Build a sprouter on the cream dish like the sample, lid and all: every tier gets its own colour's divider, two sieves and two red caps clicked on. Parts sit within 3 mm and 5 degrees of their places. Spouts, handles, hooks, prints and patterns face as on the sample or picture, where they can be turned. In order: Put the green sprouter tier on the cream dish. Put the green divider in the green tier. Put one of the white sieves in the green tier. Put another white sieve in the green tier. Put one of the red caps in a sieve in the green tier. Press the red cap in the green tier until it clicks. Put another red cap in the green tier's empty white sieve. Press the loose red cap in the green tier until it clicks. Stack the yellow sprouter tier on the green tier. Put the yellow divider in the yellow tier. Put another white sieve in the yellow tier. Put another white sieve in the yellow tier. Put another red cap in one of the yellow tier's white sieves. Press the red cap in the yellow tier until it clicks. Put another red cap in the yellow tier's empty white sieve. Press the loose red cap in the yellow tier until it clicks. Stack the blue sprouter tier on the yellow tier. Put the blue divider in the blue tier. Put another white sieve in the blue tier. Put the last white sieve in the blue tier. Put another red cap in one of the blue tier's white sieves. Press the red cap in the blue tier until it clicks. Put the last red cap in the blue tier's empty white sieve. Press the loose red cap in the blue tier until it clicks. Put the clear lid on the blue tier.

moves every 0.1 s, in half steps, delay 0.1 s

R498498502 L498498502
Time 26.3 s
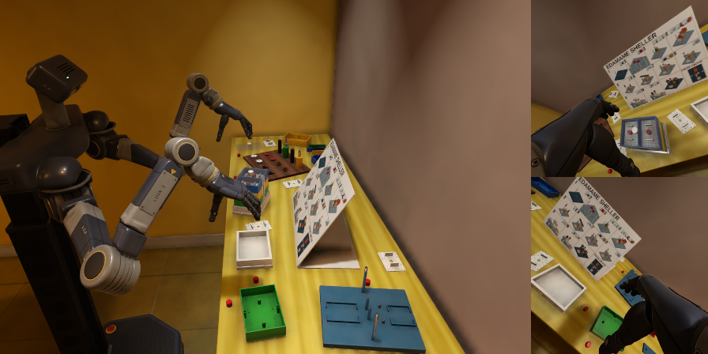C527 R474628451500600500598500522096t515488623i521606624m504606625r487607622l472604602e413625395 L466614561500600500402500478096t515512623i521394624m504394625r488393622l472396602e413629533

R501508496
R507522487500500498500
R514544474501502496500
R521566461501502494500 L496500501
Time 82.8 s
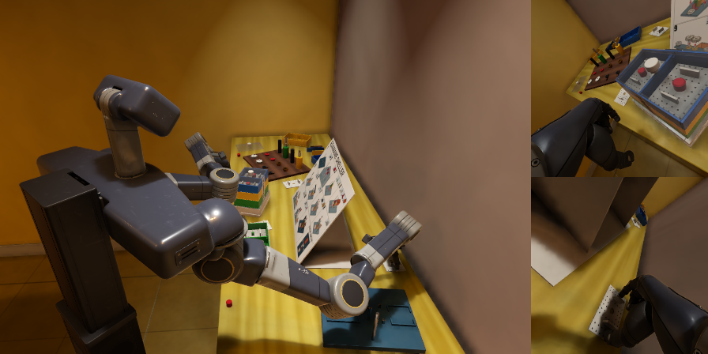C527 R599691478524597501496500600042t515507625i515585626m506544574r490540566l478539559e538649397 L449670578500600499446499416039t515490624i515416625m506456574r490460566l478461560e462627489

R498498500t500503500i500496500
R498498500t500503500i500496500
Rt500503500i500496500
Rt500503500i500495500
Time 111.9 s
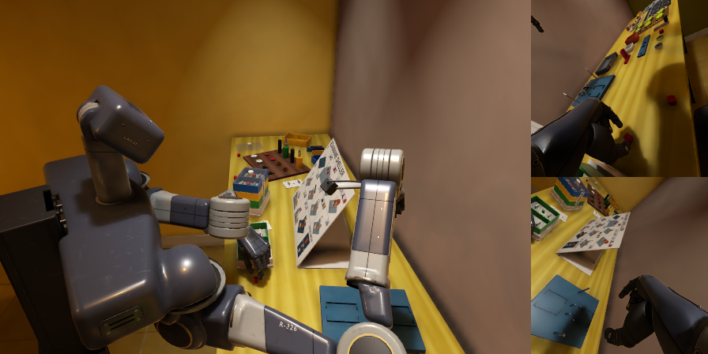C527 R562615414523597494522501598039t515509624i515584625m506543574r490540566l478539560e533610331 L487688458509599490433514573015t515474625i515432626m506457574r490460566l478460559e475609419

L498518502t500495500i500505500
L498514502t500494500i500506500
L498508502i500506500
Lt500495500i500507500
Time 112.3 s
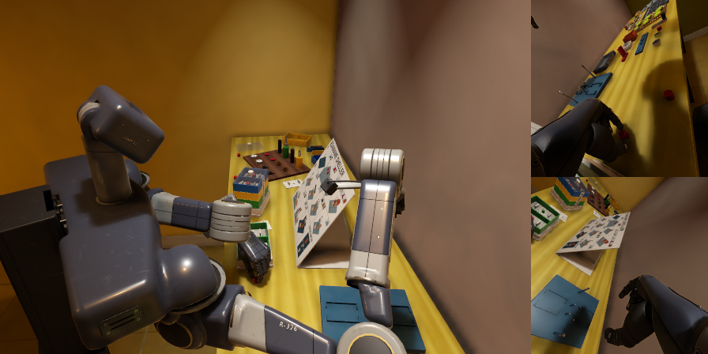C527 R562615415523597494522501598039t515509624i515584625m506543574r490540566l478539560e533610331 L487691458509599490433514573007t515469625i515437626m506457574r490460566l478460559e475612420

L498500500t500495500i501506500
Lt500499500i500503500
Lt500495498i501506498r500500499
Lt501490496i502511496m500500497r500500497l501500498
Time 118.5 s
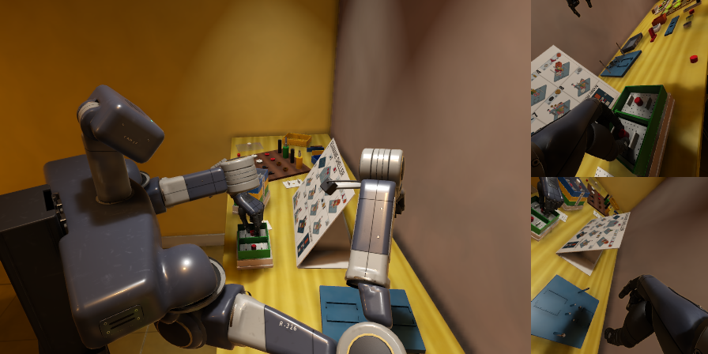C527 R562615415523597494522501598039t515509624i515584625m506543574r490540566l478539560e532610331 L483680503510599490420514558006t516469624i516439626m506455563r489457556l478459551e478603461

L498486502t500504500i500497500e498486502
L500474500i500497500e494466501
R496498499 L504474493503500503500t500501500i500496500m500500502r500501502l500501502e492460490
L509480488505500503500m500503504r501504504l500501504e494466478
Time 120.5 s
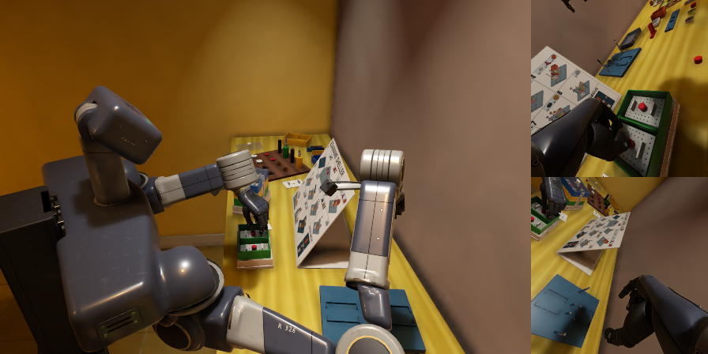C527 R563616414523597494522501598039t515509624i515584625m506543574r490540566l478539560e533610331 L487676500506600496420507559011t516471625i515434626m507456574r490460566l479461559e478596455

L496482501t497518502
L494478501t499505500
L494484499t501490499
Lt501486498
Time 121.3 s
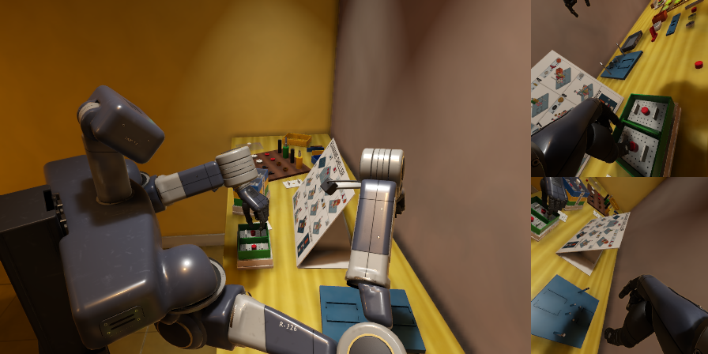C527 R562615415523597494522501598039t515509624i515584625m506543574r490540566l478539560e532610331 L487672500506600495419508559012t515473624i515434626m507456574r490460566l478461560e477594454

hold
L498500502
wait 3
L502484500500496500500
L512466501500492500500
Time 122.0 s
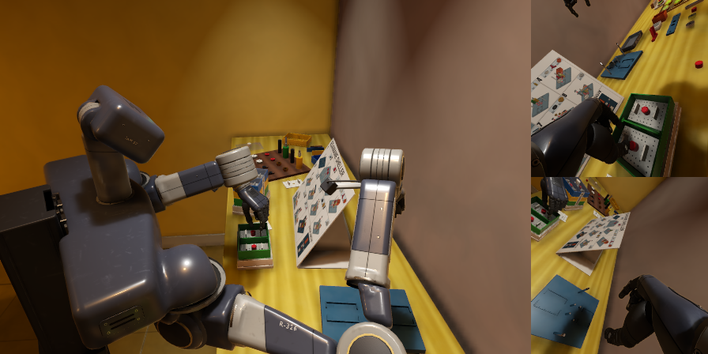C527 R562615415523597494522501598039t515509624i515584625m506543574r490540566l478539560e532610331 L487672500506600495419508558012t515473624i515434626m507456574r490460566l478461560e477593454

L530454502500482500500
L548450504500470500500e498492461
L556450504500466500500e504512452
L558456504500466500500e509530451
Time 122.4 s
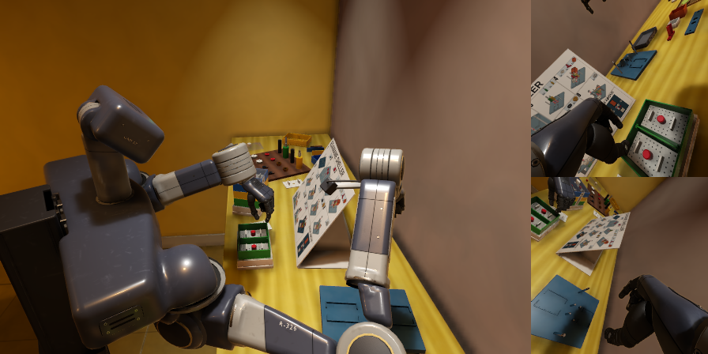C527 R562615414523597494522501598039t515509624i515584625m506543574r490540566l478539560e532610331 L495662501507600496410508544012t515473624i515434626m507456574r490460566l478461560e477591446

L554462506500468500500e507530459
L546468506500472498500e503524466
L534476503500478498500e501516476
L520486502500486500500e502514482
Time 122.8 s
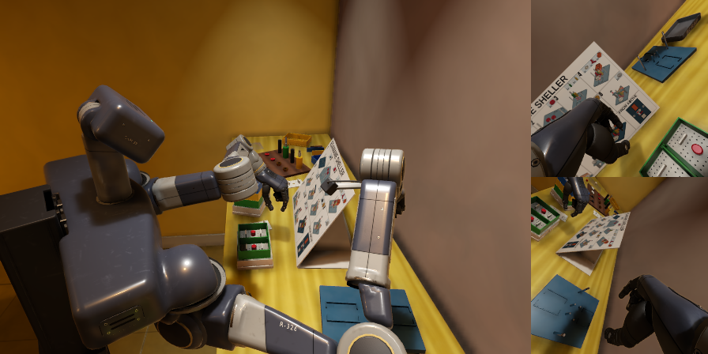C527 R562615414523597494522501598039t515509624i515584625m506543574r490540566l478539560e532610331 L507654502508600498403508523012t515473624i515434626m507456574r490460566l478461560e477596438

L508492502500494500500e503512497
L500498500500498498500
hold
hold
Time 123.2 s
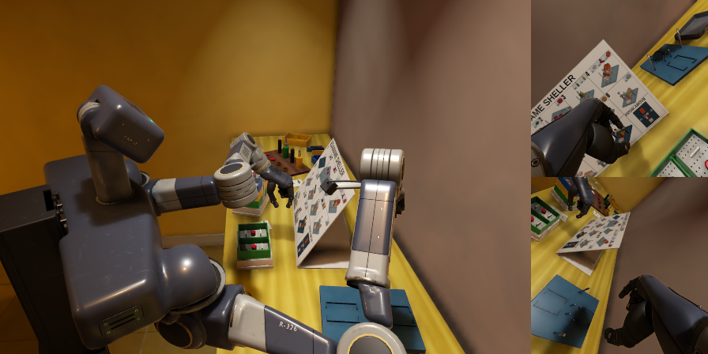C527 R562615414523597494522501598039t515509624i515584625m506543574r490540566l478539560e532610331 L509653502508600499402508518012t515473624i515434626m507456574r490460566l478461560e478598437

hold
Le505522503
Le508538502
L498500502e507540504
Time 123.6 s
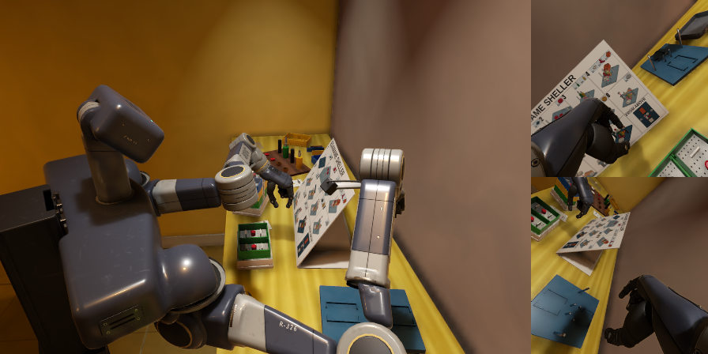C527 R562615414523597494522501598039t515509624i515584625m506543574r490540566l478539560e532610331 L509653503508600499402508518012t515473624i515434626m507456574r490460566l478461560e479602437

Le505526505
hold
hold
hold
hold
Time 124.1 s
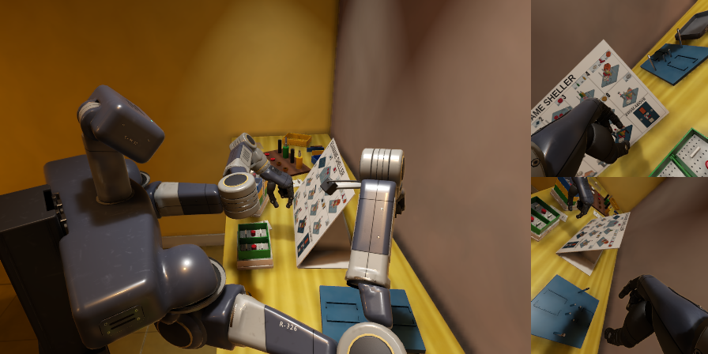C527 R562615414523597494522501598039t515509624i515584625m506543574r490540566l478539560e532610331 L509653503508600499402508518012t515473624i515434626m507456574r490460566l478461560e479605437

B500504497
B499509493
B499515489
B498520486
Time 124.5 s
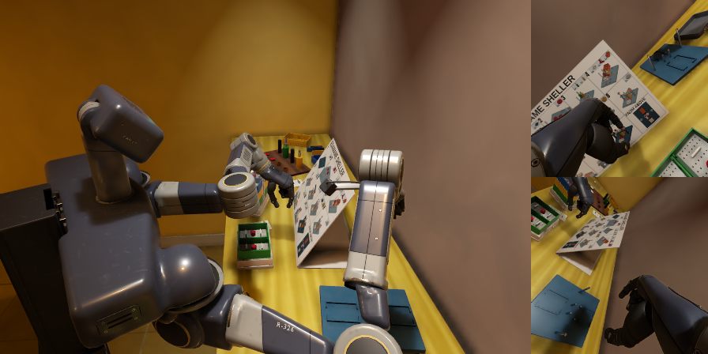C527 R561615414523597494524501597039t515509624i515584625m506543574r490540566l478539560e529610332 L509653503508600499402508520012t515473624i515434626m507456574r490460566l478461560e478605439

B498526482
B498531478
B498536474
B497541471
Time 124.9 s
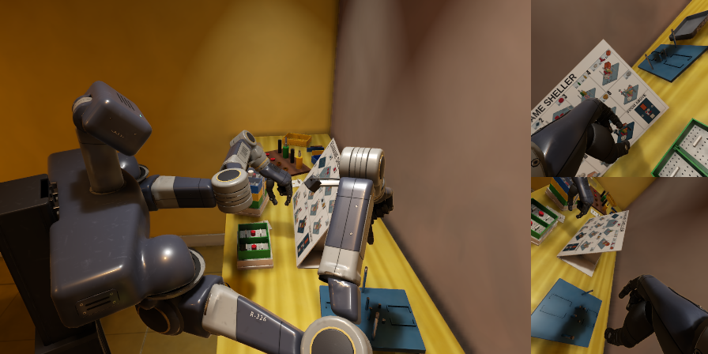C527 R554615416523597492530501595039t515509624i515584625m506543574r490540566l478539560e517609335 L508653508508600498404508526012t515473624i515434626m507456574r490460566l478461560e473605445

B497545468
B497549464
B497554461
B497558459
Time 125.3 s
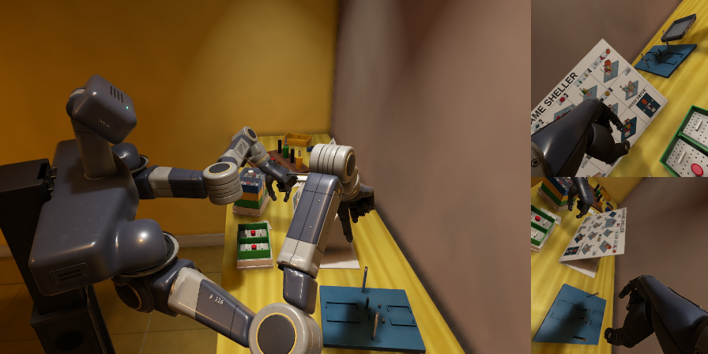C527 R543615418522597490540501591039t515509624i515584625m506543574r490540566l478539560e498610342 L508653515507600497407508537012t515473624i515434626m507456574r490460566l478461560e466605457

B497561457
B497563455
B497566453
B497568451
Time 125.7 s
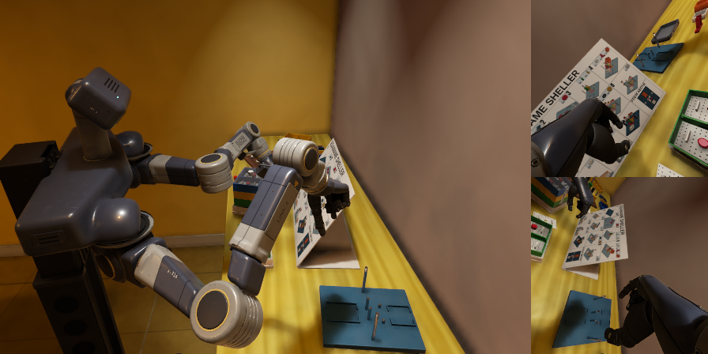C527 R529615424520597487553501585039t515509624i515584625m506543574r490540566l478539560e474610355 L508653525507600496413508549012t515473624i515434626m507456574r490460566l478461560e458605473

B497570449
B497571449
B497572448
B497573448
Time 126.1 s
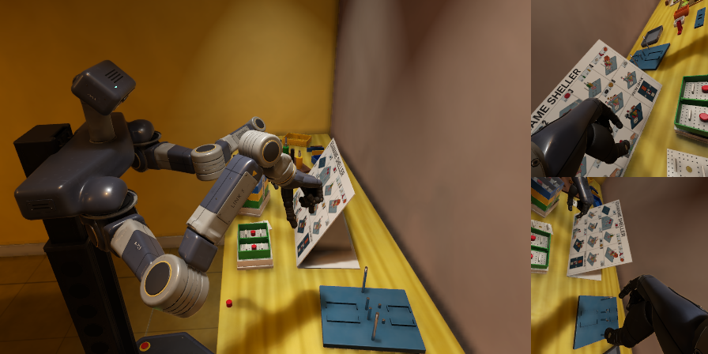C527 R515615432518597484565501576039t515509624i515584625m506543574r490540566l478539560e450610373 L510653535506600495422508562012t515473624i515434626m507456574r490460566l478461560e453605491

B496573448
B496572448
B497571448
B497571450
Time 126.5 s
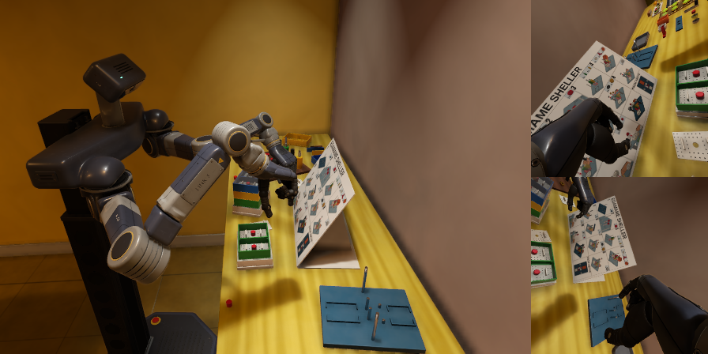C527 R502615442515597481577501564039t515509624i515584625m506543574r490540566l478539560e428610394 L513653545505600494433508574012t515473624i515434626m507456574r490460566l478461560e450605511

B497569451
B497566452
B497564454
B497561456
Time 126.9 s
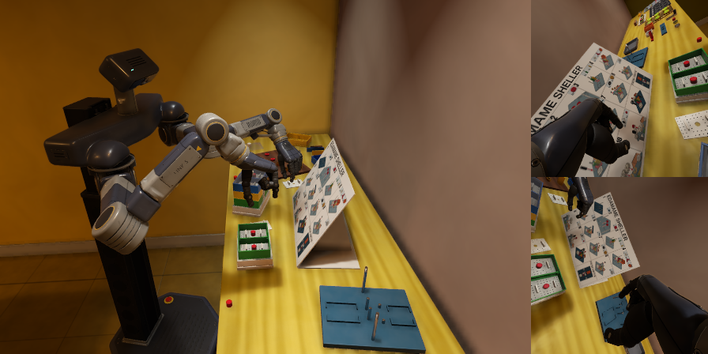C527 R492615454512597479585501552039t515509624i515584625m506543574r490540566l478539560e411610417 L519653554504600493445508583012t515473624i515434626m507456574r490460566l478461560e450605529

B497558459
B497554461
B497550464
B497546467
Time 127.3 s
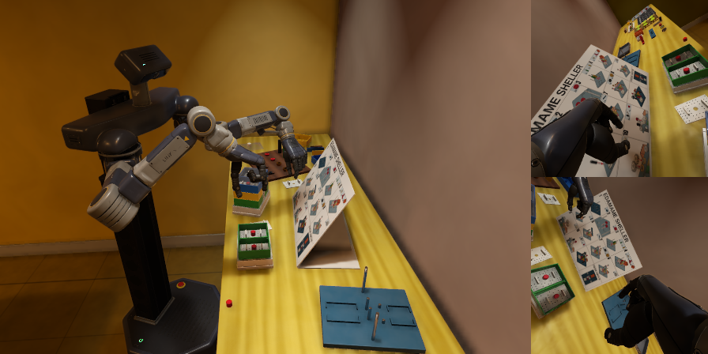C527 R485615465509597478591501541039t515509624i515584625m506543574r490540566l478539560e401610438 L523653560504600493455508589012t515473624i515434626m507456574r490460566l478461560e453605544

B497541471
B498536474
B498531477
B498527481
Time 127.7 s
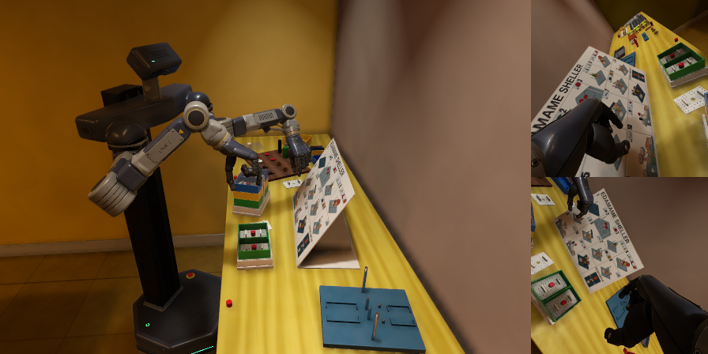C527 R481615472507597477594501534039t515509624i515584625m506543574r490540566l478539560e395610452 L527653564503600493463508592012t515473624i515434626m507456574r490460566l478461560e455605554

B498521485
B499516489
B499510493
B499504496
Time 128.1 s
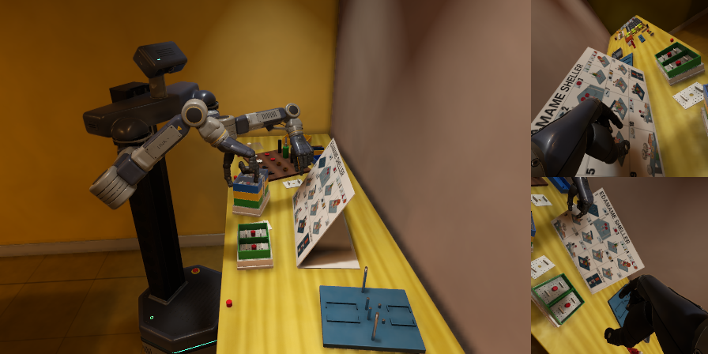C527 R480615476507597477595501530039t515509624i515584625m506543574r490540566l478539560e392610459 L529653566503600492466508594012t515473624i515434626m507456574r490460566l478461560e457605559

hold
hold
hold
hold
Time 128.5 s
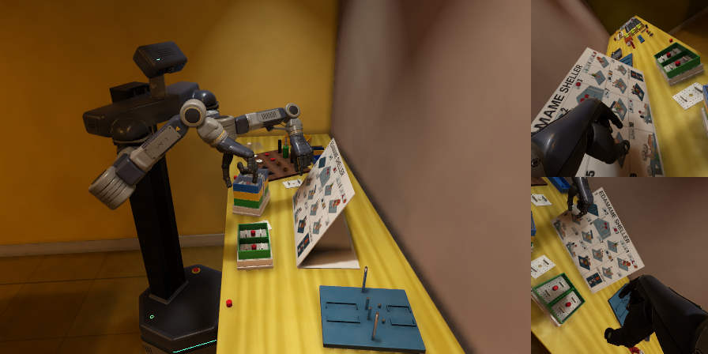C527 R479615475507597477595501530039t515509624i515584625m506543574r490540566l478539560e392610459 L528653565503600493466508594012t515473624i515434626m507456574r490460566l478461560e457605558

hold
hold
hold
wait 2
R491504486500506500500 L500492520500494500500
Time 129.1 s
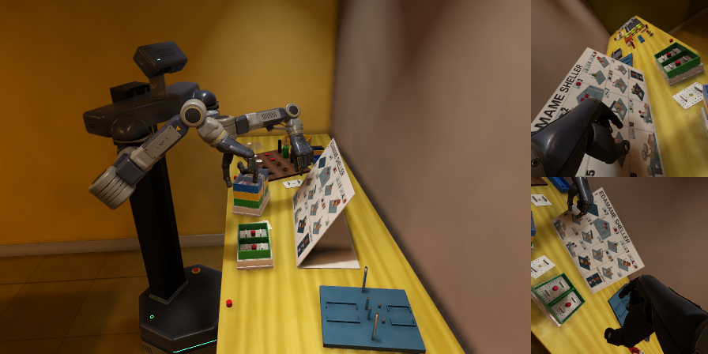C527 R479615475507597477595501530039t515509624i515584625m506543574r490540566l478539560e392610459 L529653565503600493466508594012t515473624i515434626m507456574r490460566l478461560e457605558

R481512463500512500500 L503486544500484500500
R468520438500520500500 L505476571498474500500
R461526418500526500500e453520498 L507470590498468500500e524480513
R458530409500528500500e449520499 L507468600500464500500e529480517
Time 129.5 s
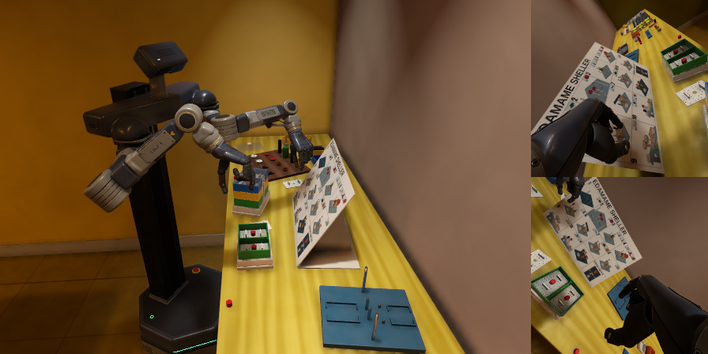C527 R474619464504597477598501519039t515509624i515584625m506543574r490540566l478539560e384614458 L530649577504600492453509588012t515473624i515434626m507456574r490460566l478461560e460602560

R458530409498528500500e455520500 L507468602500462500500e533484519
R458530409498530500500e461520502 L509470600500462500500e534484522
R456532409500530500500e467520503 L509472600500462500500e538488525
R456530409500528500500e471516504 L509476600500464500500e539488527
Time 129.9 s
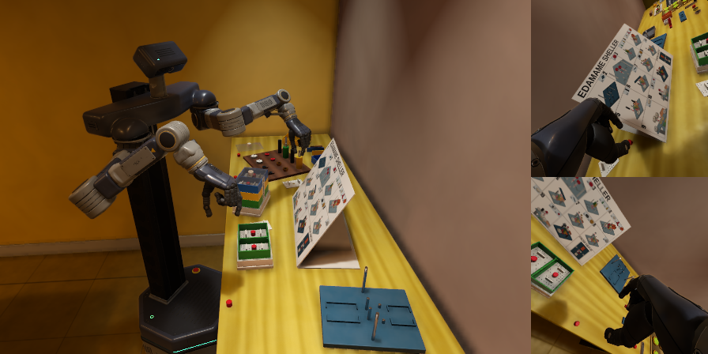C527 R465626443499597476600501497039t515509624i515584625m506543574r490540566l478539560e374618459 L531642598506600493430509571012t515473624i515434626m507456574r490460566l478461560e467599565

R458528409498528502500e477514503 L509476600500464498500e540486531
R459528413498528502500e485512503 L507480600500462500500
R464524423498524500500e489508502 L509482600500462500500
R473518443498518500500e491506502 L509486600500464498500
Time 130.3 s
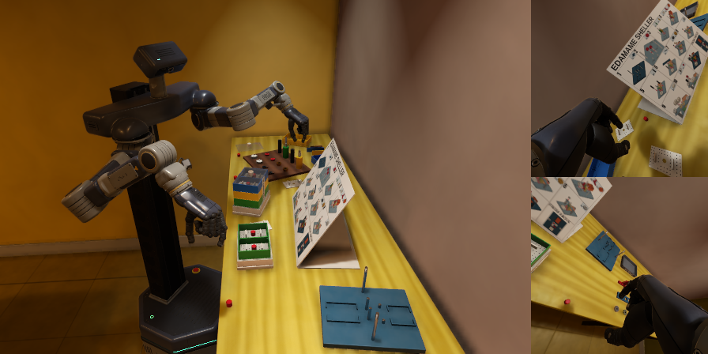C527 R456633423493597477597501476039t515509624i515584625m506543574r490540566l478539560e370621459 L533637620508600495413510548012t515473624i515434626m507456574r490460566l478461560e476596573

R483510466498512500500 L509488600500464498500
R491504486 L509490600500462500500
R496500499500502500500 L507494600500462500500
L507498600500464498500e536502543
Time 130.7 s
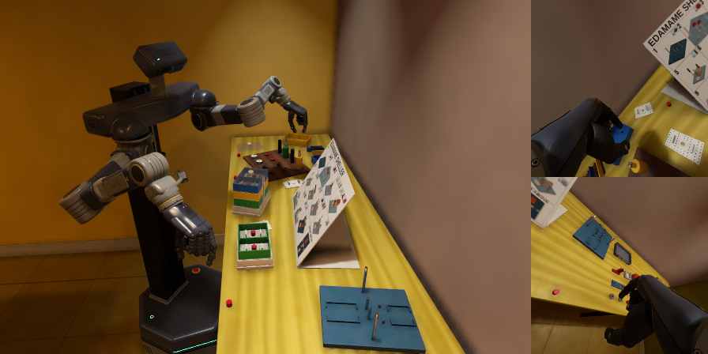C527 R453635416492597477595501469039t515509624i515584625m506543574r490540566l478539560e369621460 L535635642510599498403510522012t515473624i515434626m507456574r490460566l478461560e486596582

L507502598500464498500e533504544
L509506598500462500500e533508546
L509510600500462500500e531512544
L507514600502464498500e531518548
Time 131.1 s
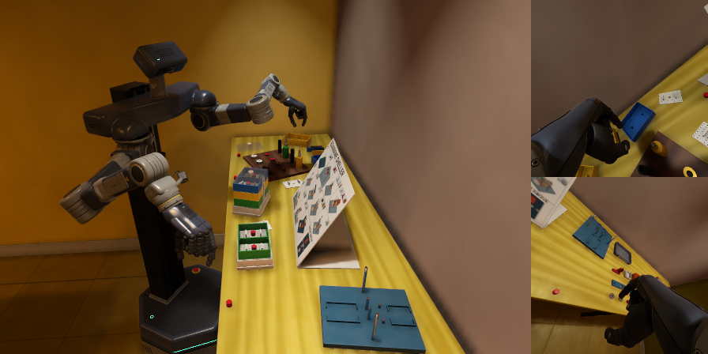C527 R453635416492597478595501468039t515509624i515584625m506543574r490540566l478539560e369621460 L537636663510599500401510493012t515473624i515434626m507456574r490460566l478461560e493597593

L507520598502464498500e529522547
L507524598500462498500e527526547
L509530598500462498500e524526548
L507536598502462498500e522532550
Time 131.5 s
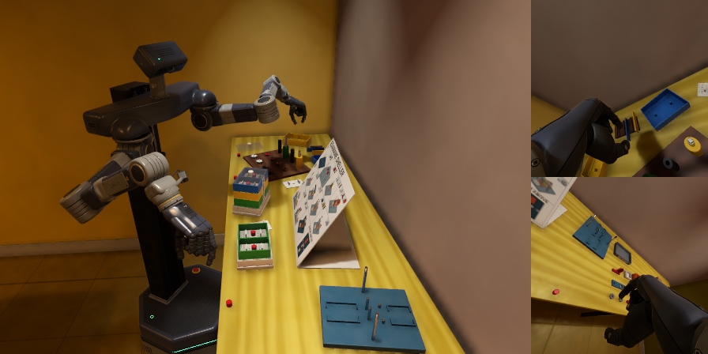C527 R453635416492597477595501468039t515509624i515584625m506543574r490540566l478539560e369621460 L538641685511599503407511466012t515473624i515434626m507456574r490460566l478461560e499602605

L507542598502464498500e520534549
L508546596500464498500e518538551
L508550594500464498500e515540554
L508552594502464500500e511540554
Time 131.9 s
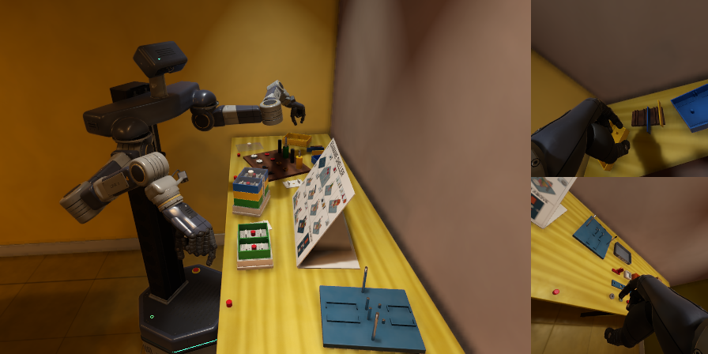C527 R453635416492597477595501468039t515509624i515584625m506543574r490540566l478539560e369621460 L540650707510599506420512441012t515473624i515434626m507456574r490460566l478461560e503609617

L508552594502464500500e508542557
L509550592502464498500e504544556
L509552592502464498500e501544564
L507556590502466498500e496542565
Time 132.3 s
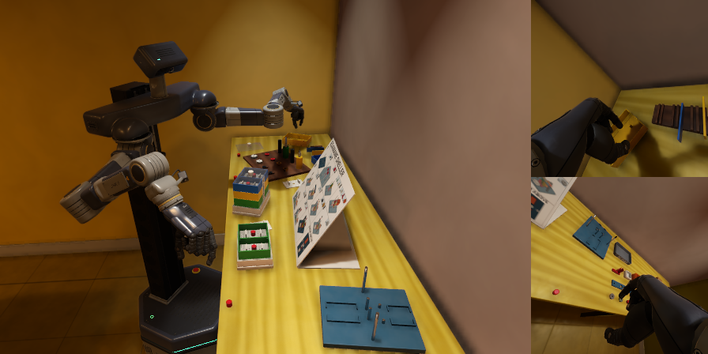C527 R453635416492597477595501468039t515509624i515584625m506543574r490540566l478539560e369621460 L542661727507599509439512422012t515473624i515434626m507456574r490460566l478461560e504618631

L508558586502468498500
L507556571502472498500
L505552552502478500500
L502540527
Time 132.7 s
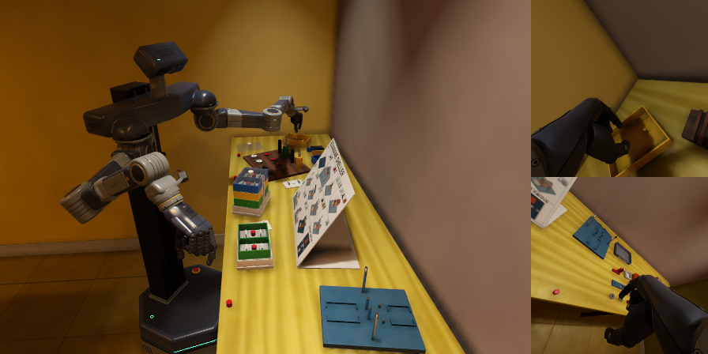C527 R453635416492597477595501468039t515509624i515584625m506543574r490540566l478539560e369621459 L543674745505599512458513410012t515473624i515434626m507456574r490460566l478461560e501627645

L500526508
L498512500
hold
hold
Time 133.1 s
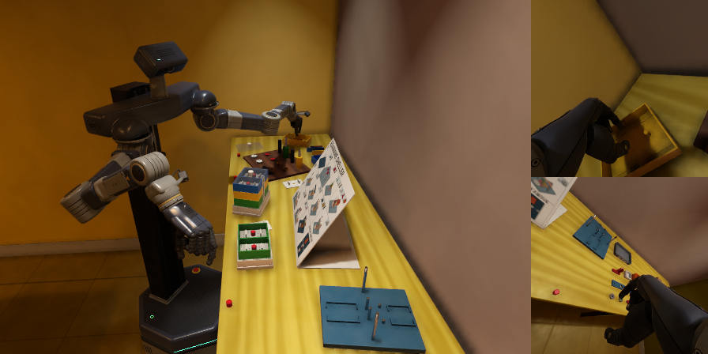C527 R453635416492597477595501468039t515509624i515584625m506543574r490540566l478539560e369621459 L543679747505599512460513409012t515473624i515434626m507456574r490460566l478461560e500629646

hold
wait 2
R496498499 L498498500
R497498497
L497498497
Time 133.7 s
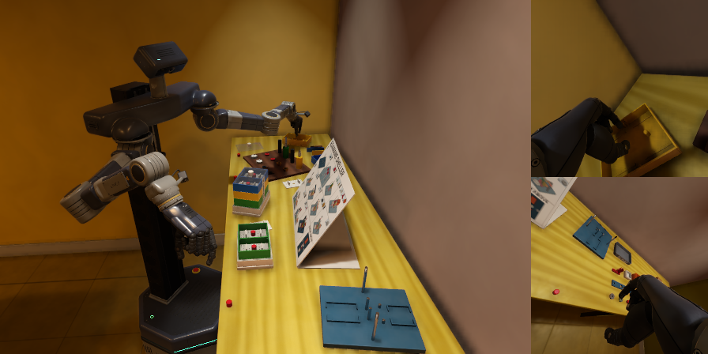C527 R453635416492597477595501468039t515509624i515584625m506543574r490540566l478539560e369621459 L543679747505599512460513409012t515473624i515434626m507456574r490460566l478461560e500629646

hold
L498498500
L498498502500498500500
Lt500502501i500497500m500500501
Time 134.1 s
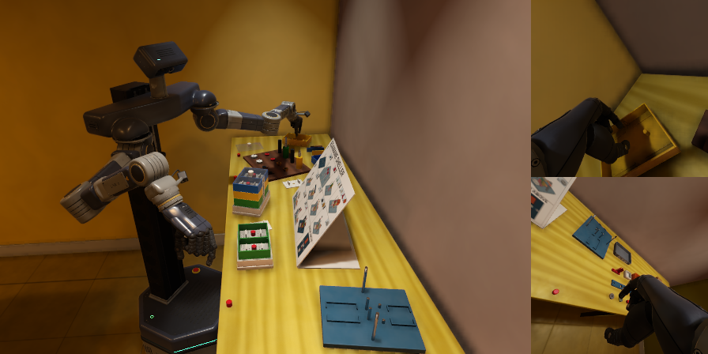C527 R453635416492597477595501468039t515509624i515584625m506543574r490540566l478539560e369621459 L543679747505599512461513409012t515473624i515434626m507456574r490460566l478461560e500630645

Lt500516503i500480500m499497511r500500506l501500501
Lt500538498i501460494m497473535r498493527l501501514
Lt500553487i504446485m497436539r496456547l497479540
Lt498546482i505457482m496422522r497417534l490440540
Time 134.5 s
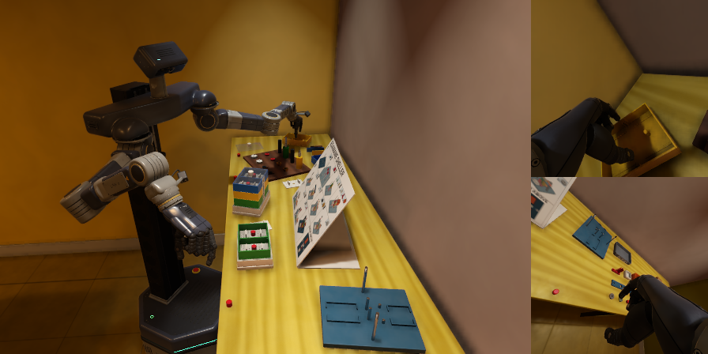C527 R453635416492597477595501468039t515509624i515584625m506543574r490540566l478539560e369621459 L543679747505599512461513409076t515506624i516396621m504433609r489453594l479461577e500630645

Lt500530483i505475487m500442502r501424514l489416510
Li503490493m501473494r498449492l491435487
Lt501505495m502488495r500481492l499472483
Lr499491495l502493492
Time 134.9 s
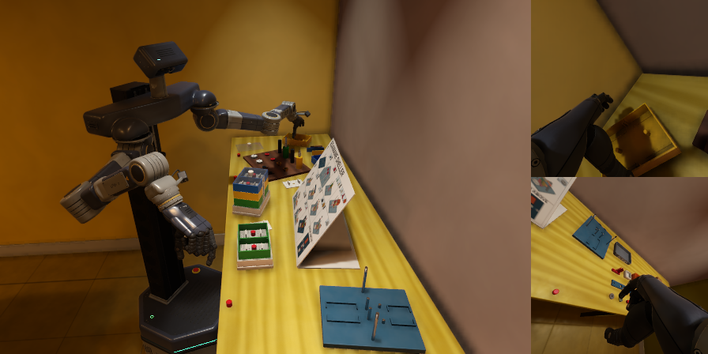C527 R453635416492597477595501468039t515509624i515584625m506543574r490540566l478539560e369621459 L543679747505599512461513409096t515536608i521371608m504375611r488375608l468381590e500630645

L498506500t500492507i500509508m500506507r499508507l504505505
L498516500t500488510i500512510m500512510r500511509l502505505
L500526500i500512509r500511509
L500532500498500498500t500492505e497508503
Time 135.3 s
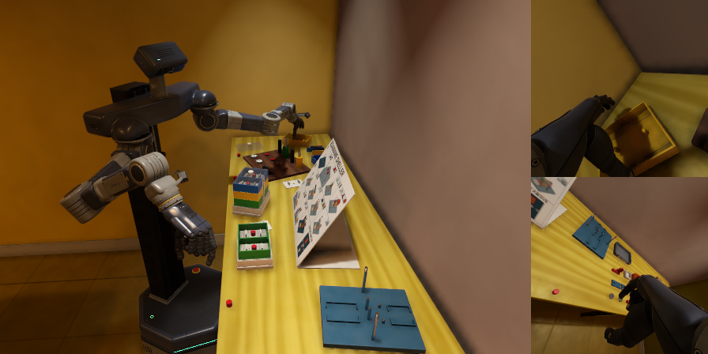C527 R453635416492597477595501468039t515509624i515584625m506543574r490540566l478539560e369621459 L543683747505599512461513409096t515527615i521381616m504381618r488381614l472386595e500632646

L498530500t501501499i500502501m500500499
L498522502t500505496m500501500
L498516502t500499501i500509506m500509506r500509505l500508506
L498508500t500491505i500511507m500511507r500513506l500511508
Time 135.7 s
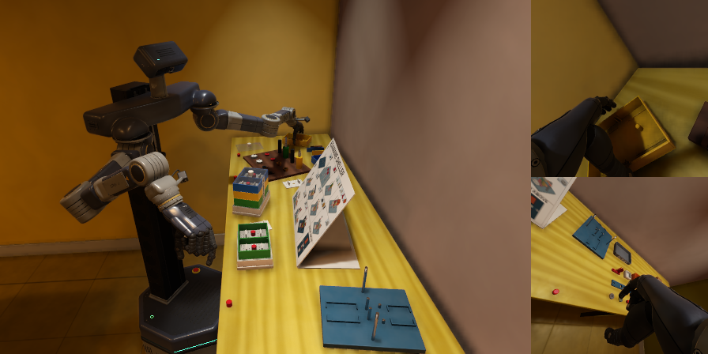C527 R453635416492597477595501468039t515509624i515584625m506543574r490540566l478539560e369621459 L543688747506599512461513409096t515528614i521384619m504384620r488384616l472387596e499633646

L498504500t500490506i500513507m500512506r500512505
Lt500492504m500506502r500504502l501506504
Lt500493504i500502501m500505501r500503501
L498502498t500499501i500502501m500501500r500505500l500503502
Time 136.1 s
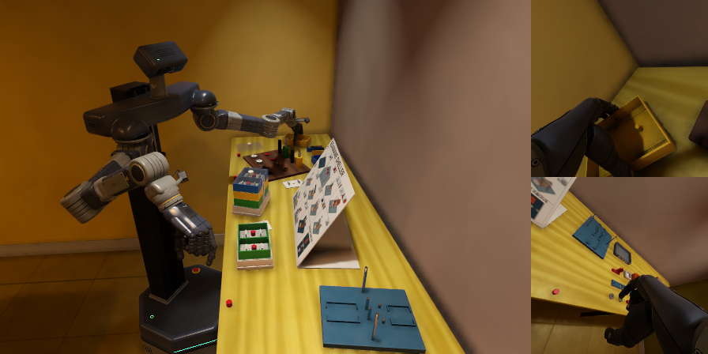C527 R453635416492597477595501468039t515509624i515584625m506543574r490540566l478539560e369621459 L543688747506599512461513409096t515517621i521393624m504395625r488395621l472398603e499634646

Lt501499499i500505502m500501500l500502501
Lt501493501i500510503m500503500r500501500
Lt501490502r500502501
Lt500491502i500511503m500506500r500503501l500499500
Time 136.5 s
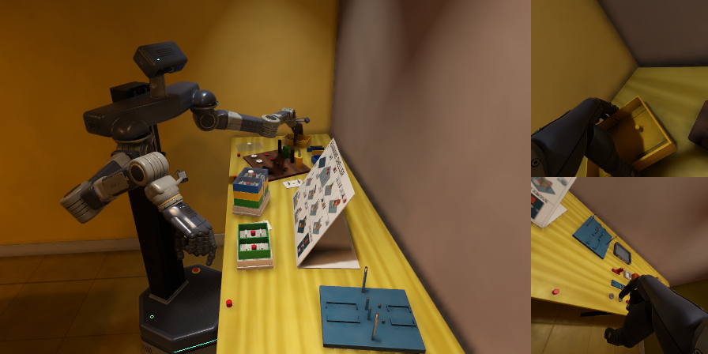C527 R453635416492597477595501468039t515509624i515584625m506543574r490540566l478539560e369621459 L544688747506599512461514409096t515515621i521395624m504398625r488397621l472402605e499634646

Lt500490502r500502501l500501501
Lt499490502
hold
Lr500501500
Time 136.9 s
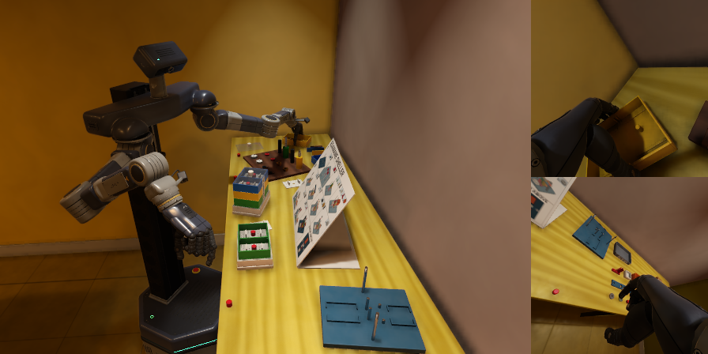C527 R453635416492597477595501468039t515509624i515584625m506543574r490540566l478539560e369621459 L544688747506599512461514409096t516515621i521395624m504399625r488398622l473404606e499634646

hold
L498492500
L498472500
L497440495500502500500
L494410489e514454483
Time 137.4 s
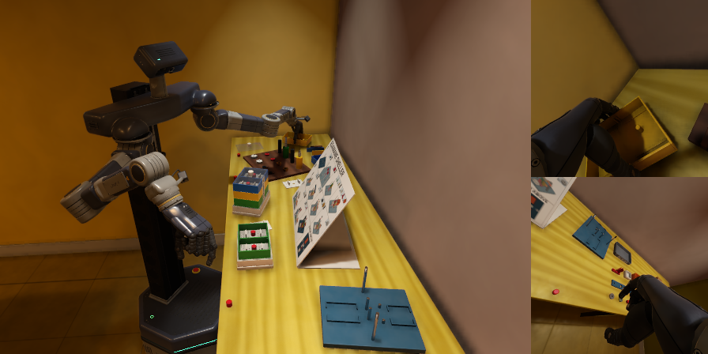C527 R453635416492597477595501468039t515509624i515584625m506543574r490540566l478539560e369621459 L544682746506599512461513409096t516515621i521395624m504399625r488398622l473404607e500631645

L491396476500504500500e515444468
L487398458500506500500e515446452
L484410443500506500500e511456439
L481422428500508500500t498491502r500502500e508458426
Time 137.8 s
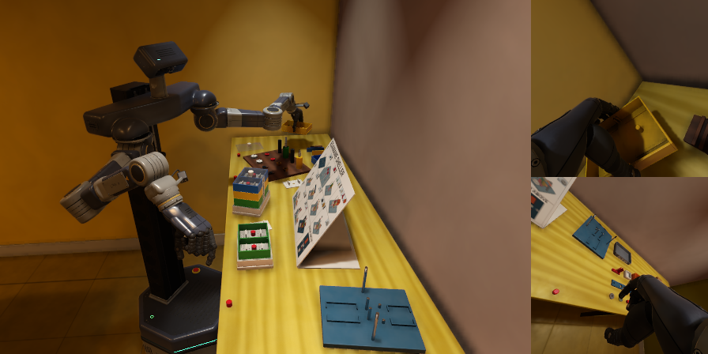C527 R453635416492597477595501468039t515509624i515584625m506543574r490540566l478539560e369621459 L541661737506599512457513411096t516515621i521395624m504399625r488398622l473404607e503619635

L477434417500512500500
L475450409500512502500
L474458404500512502500
L475466400500514502500e483476408
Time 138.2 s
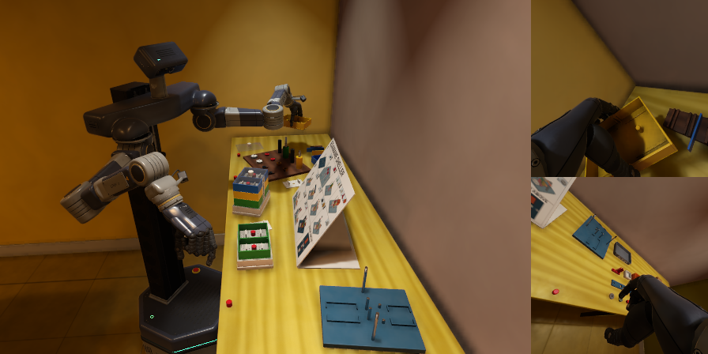C527 R453635416492597477595501468039t515509624i515584625m506543574r490540566l478539560e369621459 L537650718507599511450514415096t515515621i521396625m504399625r488398622l473404607e503613616

L473470400500514500500e477480409
L473472400500512500500e470482412
L473472400500512502500
L475472398498514502500
